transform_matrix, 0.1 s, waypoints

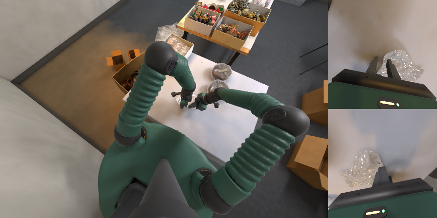R 456 29 19, -16 40 -90, -93 -36 1, 0. L 435 89 17, 1 0 -100, 93 36 0, 30. Camera 80 30 787, 31 19 -93, 53 -85 0
right matrix: 0.320 -0.934 -0.158 0.456 -0.844 -0.357 0.401 0.029 -0.431 0.005 -0.902 0.019; gripper: 0.000
left matrix: -0.356 0.935 0.006 0.435 0.935 0.356 -0.003 0.089 -0.004 0.004 -1.000 0.017; gripper: 0.030

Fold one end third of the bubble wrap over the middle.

right matrix: 0.322 -0.934 -0.153 0.457 -0.850 -0.356 0.388 0.029 -0.417 0.005 -0.909 0.016; gripper: 0.005
left matrix: -0.357 0.934 0.004 0.432 0.934 0.357 -0.004 0.089 -0.005 0.002 -1.000 0.049; gripper: 0.040
